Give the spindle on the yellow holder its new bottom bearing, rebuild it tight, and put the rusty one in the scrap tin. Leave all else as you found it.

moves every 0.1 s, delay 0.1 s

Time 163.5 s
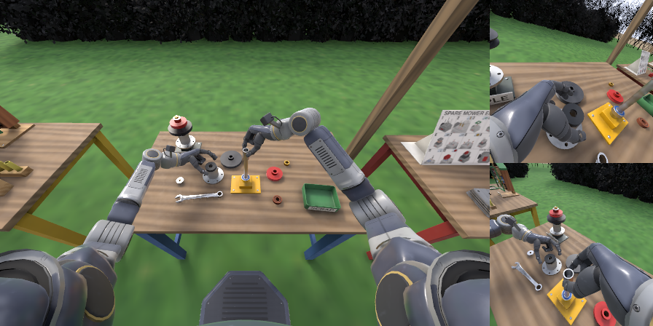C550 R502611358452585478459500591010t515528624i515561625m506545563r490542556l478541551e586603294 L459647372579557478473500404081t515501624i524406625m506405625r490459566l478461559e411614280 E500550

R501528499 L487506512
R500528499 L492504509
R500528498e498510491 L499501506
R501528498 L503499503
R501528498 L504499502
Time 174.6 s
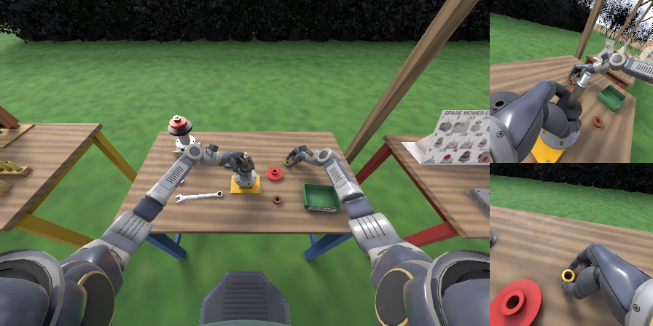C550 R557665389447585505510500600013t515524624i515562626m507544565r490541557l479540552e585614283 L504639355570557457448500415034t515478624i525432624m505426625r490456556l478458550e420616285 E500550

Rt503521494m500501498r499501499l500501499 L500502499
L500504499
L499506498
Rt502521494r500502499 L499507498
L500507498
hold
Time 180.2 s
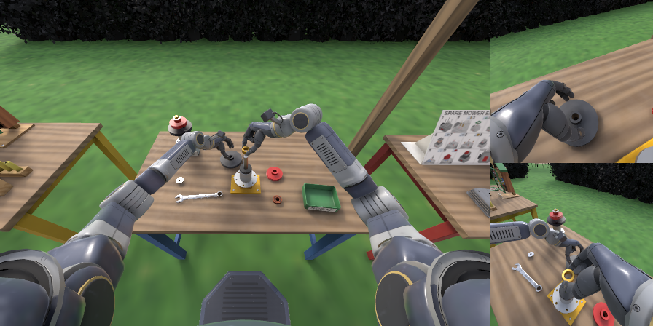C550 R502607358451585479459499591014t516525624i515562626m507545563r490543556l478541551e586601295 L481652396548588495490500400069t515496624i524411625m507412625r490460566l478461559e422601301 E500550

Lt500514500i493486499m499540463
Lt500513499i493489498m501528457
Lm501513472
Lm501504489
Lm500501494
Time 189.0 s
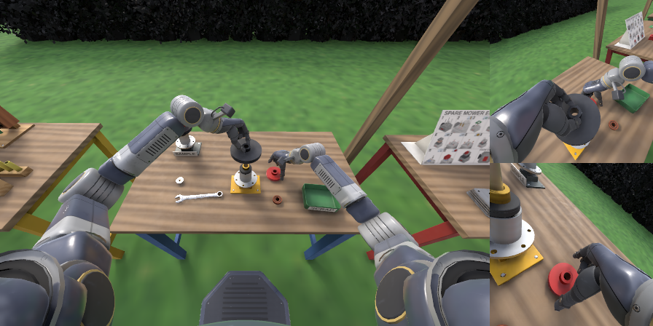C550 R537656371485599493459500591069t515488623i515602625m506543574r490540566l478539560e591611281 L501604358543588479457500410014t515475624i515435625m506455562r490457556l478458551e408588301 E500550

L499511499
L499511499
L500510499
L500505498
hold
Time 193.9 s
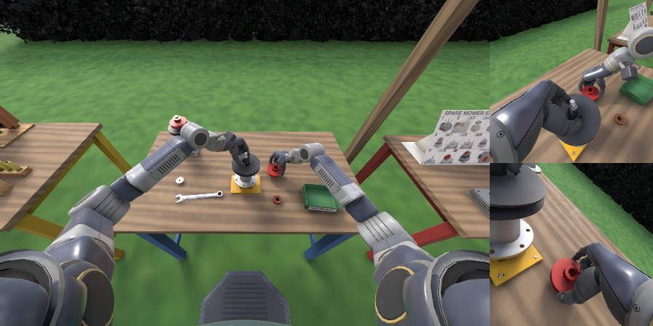C550 R537654372486599493459500591050t515502624i515590625m506544565r490542558l478542552e591611282 L501624358544587479457500410018t515477624i516433626m506455562r490457556l478458551e409598295 E500550

R499443499e510477515 L475491511t500510500i500488500m500501505r500501502l500500503
R497444498e507477516 L466487515t500516500i500481500m500501506r500502506l500501503
R496445498e506476517 L461486516t500514500i500484500m500499507r500501504l501502506
R492445496e504474518 L458488515m500500506
R487447493e501474518 L457492513501500501500m500500505r500500502l500500503
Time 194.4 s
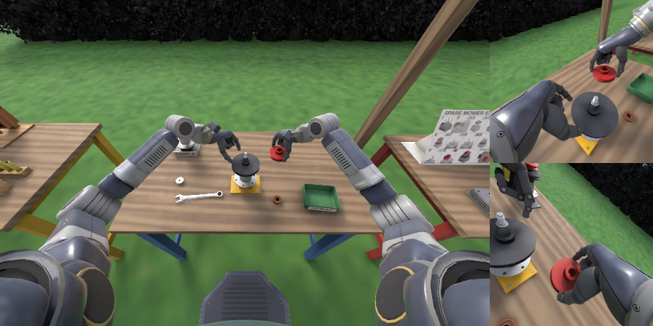C550 R537624372486599494459500591050t515502624i515590625m506544564r490543557l478542552e596598289 L487619364543588479457500410041t515491624i516415626m506456568r490459561l478460555e404595294 E500550

R475457488e495479518 L455501506503501505500m500501504l500500502
R464469484m500501499r500500499l500500499e489484518 L453510499505502509500r500500502
R462481484e486490516 L452516495506502511500r500500502
R465491485e486495513 L452520492506502512500r500500502l500500501
R469498486e487499510 L453522491506502512500r500500502
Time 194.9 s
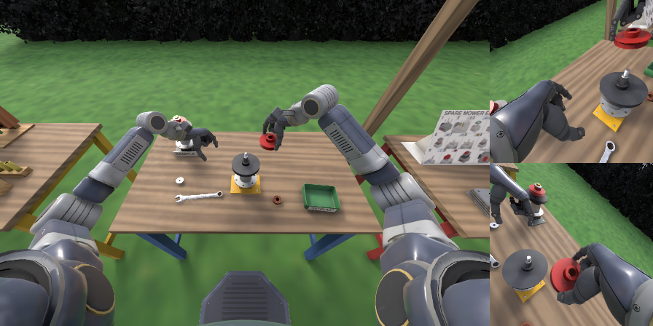C550 R522604366486599494459500591050t515502624i515590625m506545563r490543556l478542551e593589298 L462622368533593484455501411045t515495624i516412626m506457574r490459563l478460559e396594286 E500550

R472500488e487499509 L453521491506502512500
R474502488e487500508 L454521491506503512500r500501501
R474504488e487501507 L454521491506503512500r500501501l501501500
R477504489 L456522492507502512500
R481502491 L460522492506502512500
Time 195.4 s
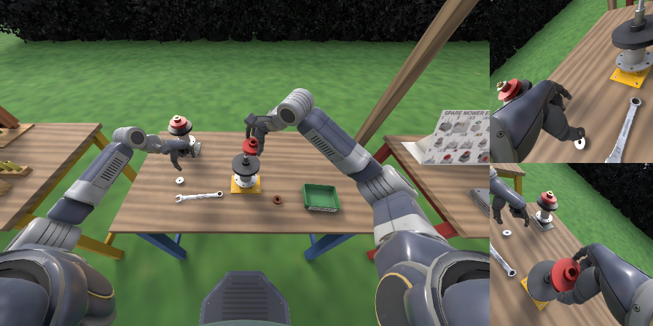C550 R507605360486599493459500591050t515502624i515590625m506545563r490543556l478542551e586588303 L435634364511599494451500413045t515495624i516412626m506457574r490460566l478461559e390597273 E500550

R489501494 L472523494504501508500
L485521497
L495513498
Le499498502
L501499499
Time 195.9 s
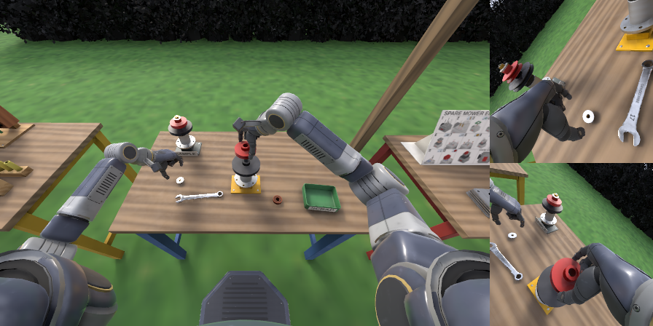C550 R501606357486599493459500591050t515502624i515590625m506545563r490543556l478542551e584589305 L422645362500600500449500414045t515495624i516412626m506457574r490460566l479461559e390602265 E500550

L500499499500500500500
L501499499
hold
Lt500502500i500497500m500500504
Lt500507501i503491500m499496522
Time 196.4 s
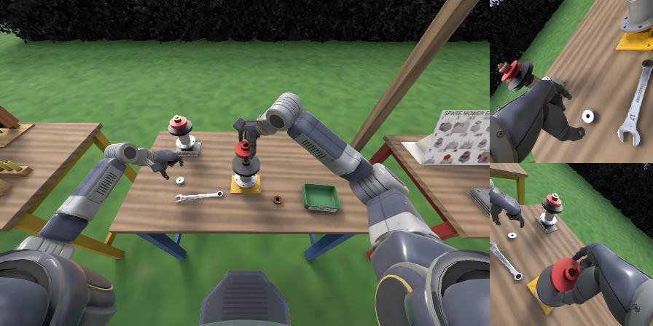C550 R501606357486599493459500591050t515502624i515590625m506545563r490543556l478542551e584589305 L421646362500600500449500414045t515495624i516412626m506457574r490460566l479461559e389601265 E500550

Lt500513500i506487500m498475542
Lt500514498i506488499m499451543
Lt500510498i505491498m500443527
Lm502464508
Lm502481501
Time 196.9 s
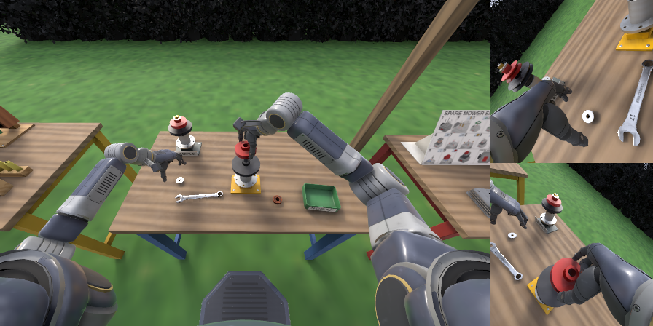C550 R501606357486599493459500591050t515502624i515590625m506545563r490543556l478542551e584589305 L422646362500600500449500414095t515511623i523397625m505404626r490460566l479461559e389601265 E500550

hold
hold
Lm500499500
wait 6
R502505498 L500506499t500491501i501504500m500504499
R502511498 L500512499t500483501i501511500m500512499
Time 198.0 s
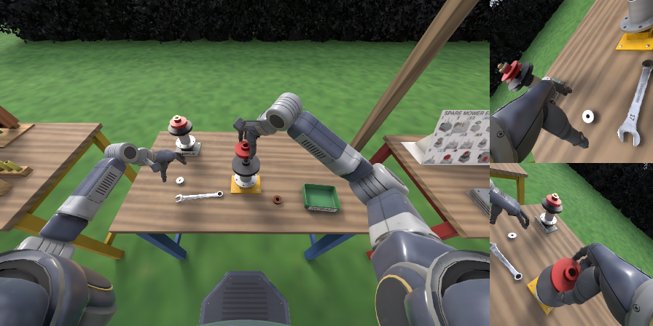C550 R501606357486599494459500591050t515503624i515590625m506545563r490543556l478542551e583589305 L421646362500600500449500414096t515512623i523397625m507394626r490460566l479461559e389601265 E500550

R502513498 L501515499m500512500
R501512498 L501515499t500494500i500506498m500513500
R501512498 L501514499t500497500i500502499m500506500
R501510499 L501512499i500504500m500505500
R501506499 L501507499
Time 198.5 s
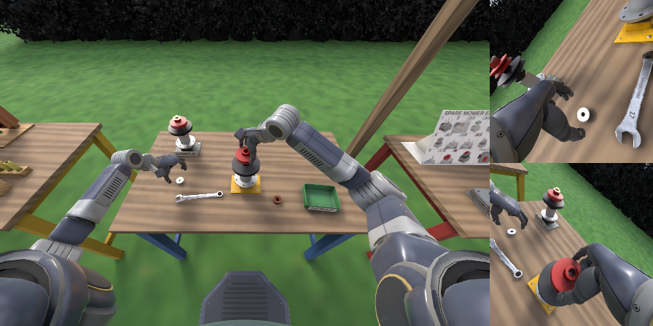C550 R502614357486599493459500591050t515502624i515590625m506545563r490543556l478542551e584593302 L421654362500600500449500414072t515496624i524409625m506410625r490460566l479461559e391605265 E500550

L501502499
hold
hold
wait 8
R501505499 L501508497t500491500i500509500m500508500
R501511499e502504497 L502516496t500487500i500513500m500512500
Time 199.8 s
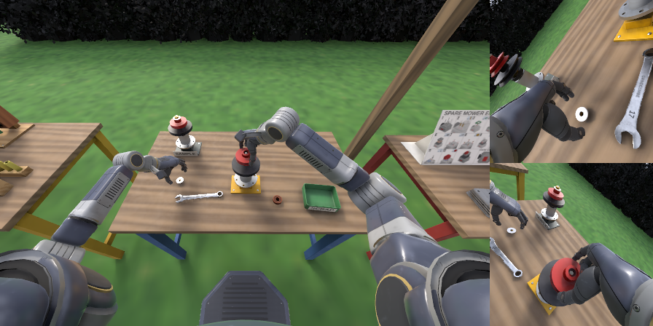C550 R502615357486599493459500591050t515502624i515590625m506545563r490543556l478542551e584594301 L422656362500600500449500414068t515495624i524412625m506412625r490460566l479461559e392605265 E500550

R501511498e502504496 L502519496t500488500i500512500m500512500
R502508498e501503497 L501515498t499489500i500512500m500512500
R501504499 L501508498t499491500i500512500m500512500
L500502499t500491500i500512500m500512500
Lt500490500i500512500m500512500
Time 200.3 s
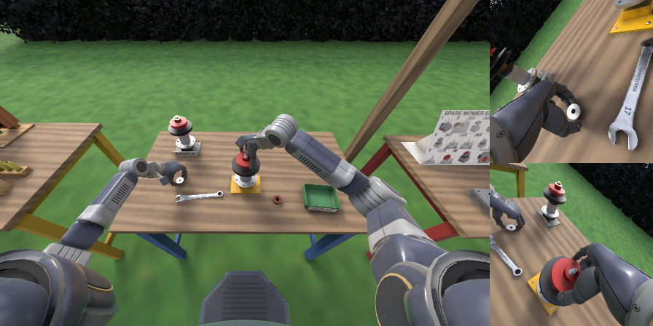C550 R502620357486599493459500591050t515502624i515590625m506545563r490543556l478542551e585596300 L422664361500600500449500414033t515478624i524431625m506430625r490460566l479461559e394609264 E500550

Lt501490498i499503499m500503498r500500499
Lt502477493i498506496m499507495r500500497l500500498
Lt504467488i497510495m499511493l501500497
Lt503471489i498513495m499514494r500500497
Lt503471490i498517495m499518494r500500497l501499497
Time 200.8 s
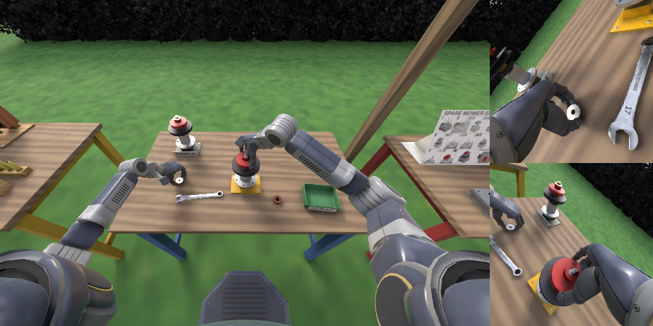C550 R502620357486599493459500591050t515503624i515590625m506545563r490543556l478542551e585596300 L422664361500600500449500414027t515475624i524433625m506431625r490460564l479461558e394609264 E500550

Lr500500497
Lr500500497l500500498
Lr500499497l500500498
hold
Lt501477493i498510497m501513494r500499497l500499498
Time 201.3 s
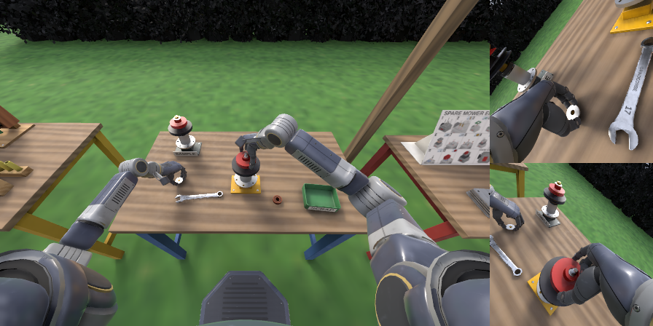C550 R502620357486599493459500591050t515503624i515590625m506545563r490543556l478542551e585596300 L422664361500600500449500414026t515475624i525436625m505432626r490460559l479461554e394609264 E500550

Lt501479494i498509498m501513495
Lr500499498
Ll500499499
Rt500521499i502478499 L501497499
Rt500507500i501493500 L501486499r499498499l500499499
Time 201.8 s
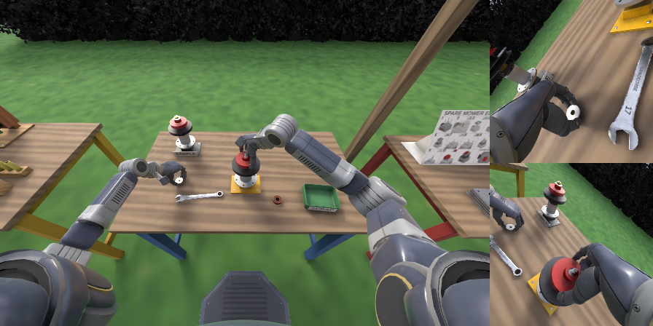C550 R502620357486599493459500591050t515503624i515590625m506545563r490543556l478542551e585596300 L422664361500600500449500414027t515476624i525435625m506432626r490459556l479459552e394609264 E500550

Rt500499500i500501500 L501473499e491488503
Rt500498500i499502500 L501460499e487483504
R503499499t500497500i499503500 L503452498e487481506
R514494504t500497500i500504500 L511449498e489482509
R526489510t500494500i500507500m500499505r500499502l501498504 L520452498e492482512
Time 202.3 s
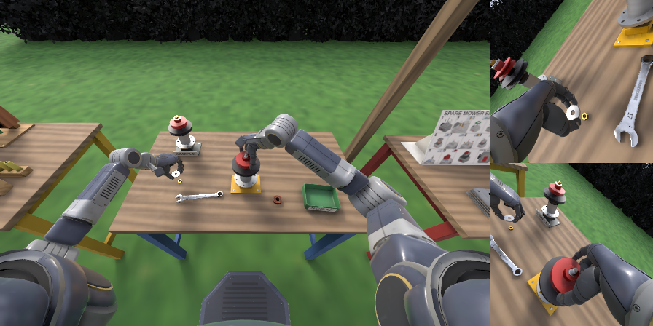C550 R502620357486599493459500591055t515499624i514593625m506545563r490543556l478542551e585596300 L422648361500600500449500414027t515476624i525435625m506432626r490457556l478458551e390602265 E500550

R535485514m500498507r500498506l500499503 L531458498500499500500t501477493i497511497e496484516
R539483515m500498507r500499504l501498506 L539463497500498500500t501474492i497512496m500515494e499486519
R542483510501500499500i501500500m500500506l500500503 L543469496500498500500t502471490i497514495m500516493e503488522
R545482503502501497500m500500504r500500502l500500503 L546473496500498500500t502470489m500517493e506488526
R547483492502503495500m500500503l500500502 L547475497500498500500t502473491i498512496m500515494e509488529
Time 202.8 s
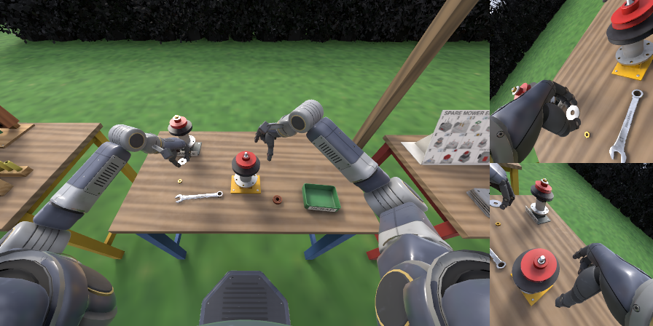C550 R520612364486599494459500591063t515493624i515600625m506543571r490541561l478540556e593593296 L439626360500600500451500413026t514475624i524436625m506432626r490457556l478458551e387594273 E500550

R548484484502504494500m500500502r500500502 L547476496500498500500t502479494i499509497m500513495e512487531
R548484480502504494500r500500502 L548476496e514486532
R545485480502504494500r500500502l501500501 L548477496500498499500t502478494e518485534
R536488484502503494500r500500502 L548478497
R525492489501502496500l501500501 L546479497500498500500
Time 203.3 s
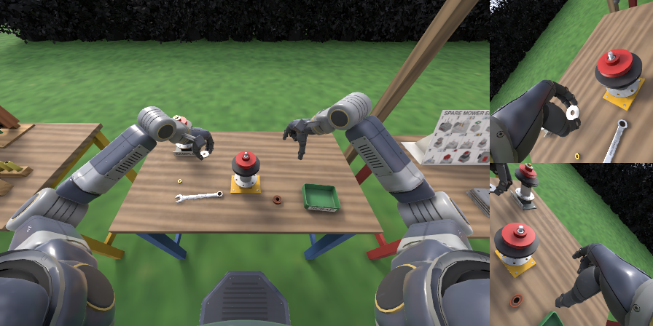C550 R546604357496600499465500594064t515493624i515600625m506543574r490541564l478540558e606590285 L465613359500600500454500411026t514476624i524436625m506432625r490457556l478458551e394587289 E500550

R512496494500501498500r500499501 L541484497500498500500
R503498497r500499501 L536489497e524488524
L532493497e521490519
L529497497e520493516
R499500499 L527501497
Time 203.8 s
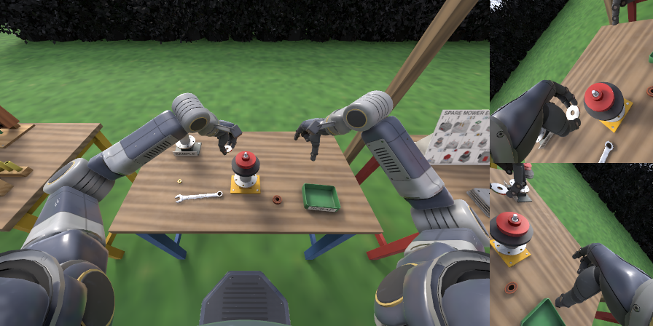C550 R553602354500600500467500594064t515493624i515600625m506543574r490540566l479539559e609589281 L487606357500600500456500410027t514476624i524436625m506432625r490457556l478458551e407580304 E500550

L526504497
L524504498
L520504498
L511502498
hold
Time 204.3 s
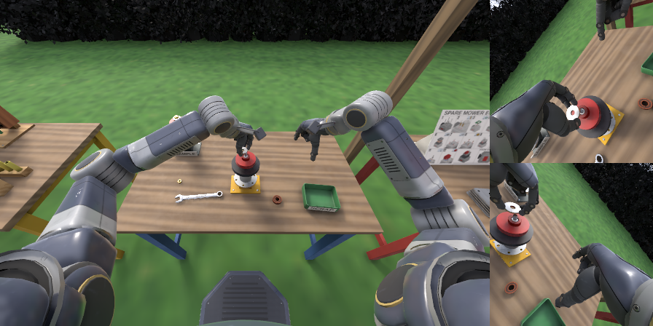C550 R553602354500600500467500594064t515493624i515600625m506543574r490540566l479540559e609589281 L500607357500600500456500410027t514476624i524436625m506432625r490457556l478458551e417579310 E500550

L499499499
hold
hold
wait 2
L498500499
R498499499 L498500499500499500500
